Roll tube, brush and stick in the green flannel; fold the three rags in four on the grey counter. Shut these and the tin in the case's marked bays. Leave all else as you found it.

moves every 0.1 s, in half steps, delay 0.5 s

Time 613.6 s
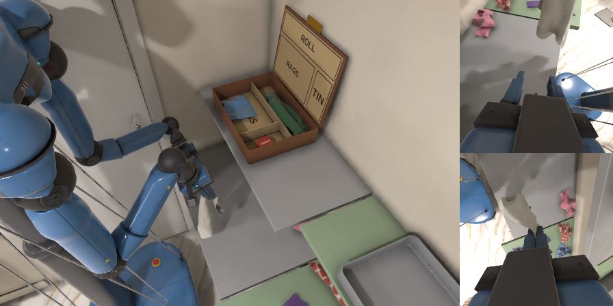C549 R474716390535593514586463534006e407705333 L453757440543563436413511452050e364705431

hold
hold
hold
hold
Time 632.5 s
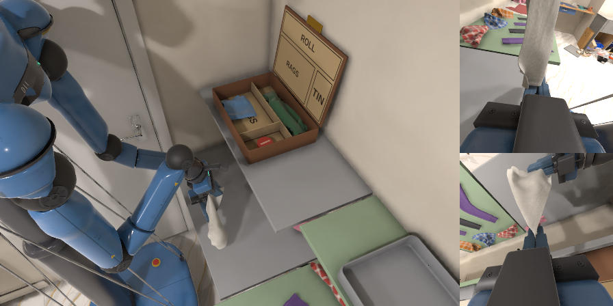C549 R480715392537592513482493598006e411705337 L468765394534535412407500464007e381704436

hold
hold
hold
hold
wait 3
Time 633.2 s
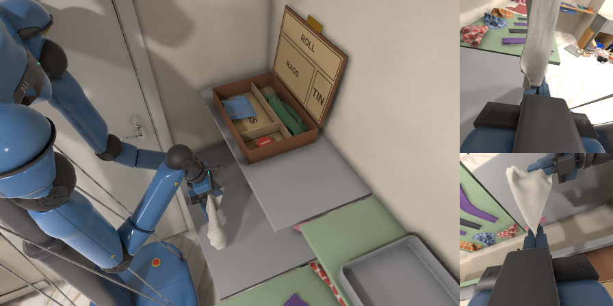C549 R480715392537592513482493598006e411705337 L468765394534535412407500464007e381704436

hold
hold
hold
hold
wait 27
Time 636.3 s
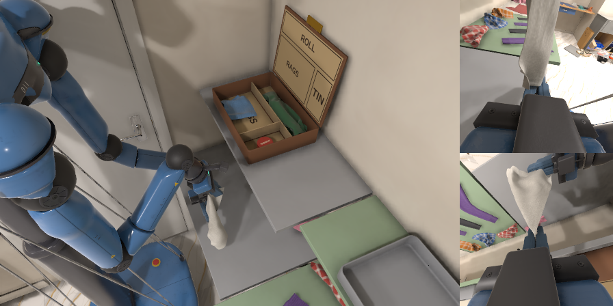C549 R480715392537592513482493598006e411705337 L468765394534535412407500464007e381704436

R497502501504506501500 L498496510504498501500
R496506500506514502500 L495492519508496501500
R496508500507520505500 L491488529514496503500
R495510502509524505500 L489484534518496505500
R495510502510526506500 L488482536518494503500
R496512500510528506500 L488484536518494503500
R496512500509528505500 L491482535518494505500
R494512500509526505500 L493482534518494505500
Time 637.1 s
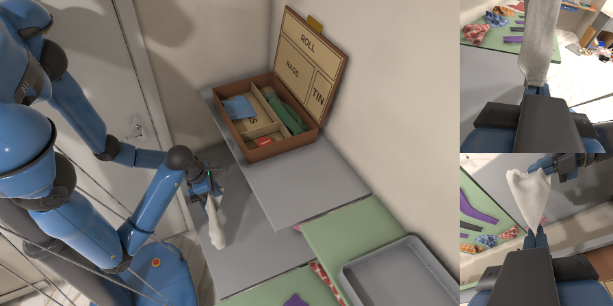C549 R480716392536592514488490599006e411705337 L468765396535537414407501463007e378704436

R496512500510526506500 L492482531518496503500
R496512500510528506500 L493480529518496503500
R496514500510526508500 L490480531522496504500
R495514502510526508500 L490478531524496505500
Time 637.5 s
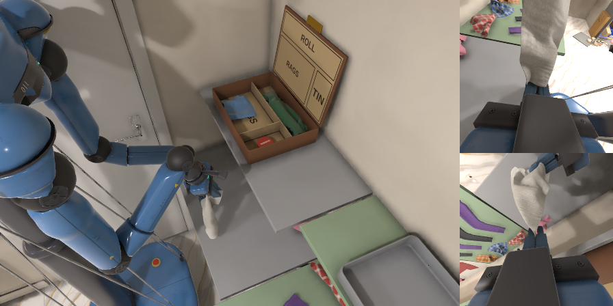C549 R479718393535593513508483598006e410705336 L465761404537550421409503460007e370705435

R496514500510526506500 L491478529523494502500
R496514500510526506500 L494476528523496502500
R496516500512526509500 L494476528525496503500
R496516500512526509500 L494476528525496503500
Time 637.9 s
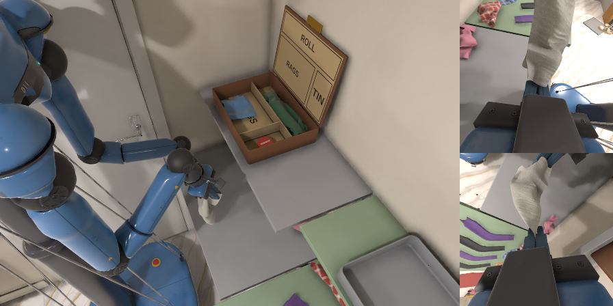C549 R478721393533593513529477593006e409705335 L464757412538561431410507457007e365705433

R496516500510526508500 L494476526523496502500
R497516501510526508500 L494474526522496504500
R497516501510526508500 L494474526524496505500
R496516500510526506500 L496476522525496503500
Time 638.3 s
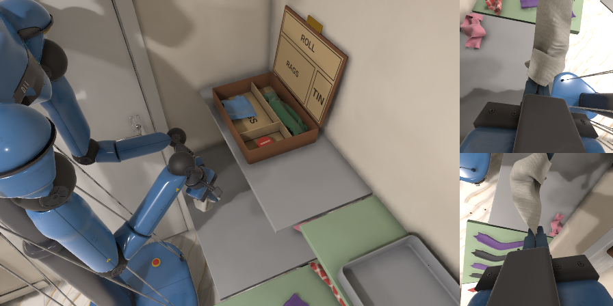C549 R477724393531594514548472583006e408705334 L462752418538573444411512455007e362705433

R496516500512524507500 L496478520525496503500
R496516500512524509500 L495478519526498506500
R496516500512526509500 L496476520526500506500
R496516500512526509500 L497476518524500505500
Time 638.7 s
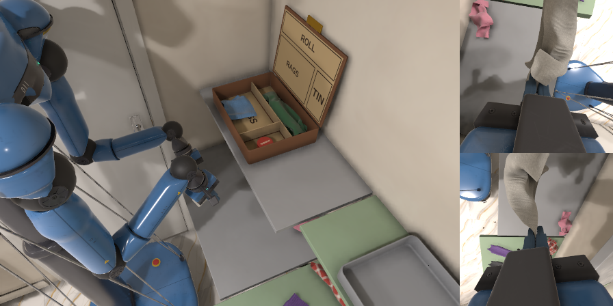C549 R476728393528595516565469569006e407705333 L460746424538583460413518455007e360704433

R496514500510522508500 L498480516522498504500
R496512500508518507500 L499484514520498504500
R497510501507514505500 L498488510514500503500
R498506499505510504500 L500490506510500502500
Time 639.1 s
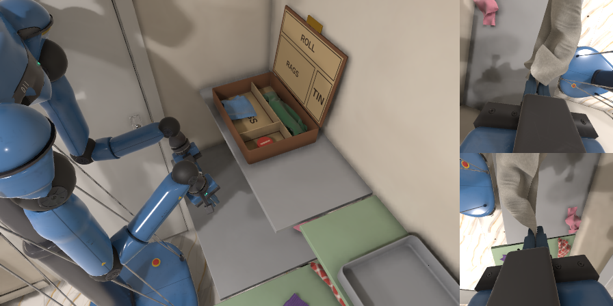C549 R475732393525595519579469553006e405705332 L459741429536591477413524457007e360704433

hold
R500500500502502501500 L500498500502500501500
hold
hold
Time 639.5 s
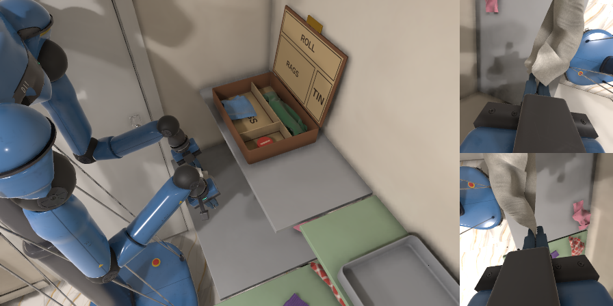C549 R474735393523595522589470536006e404705330 L459737433533594493413528460007e363705434

hold
hold
hold
hold
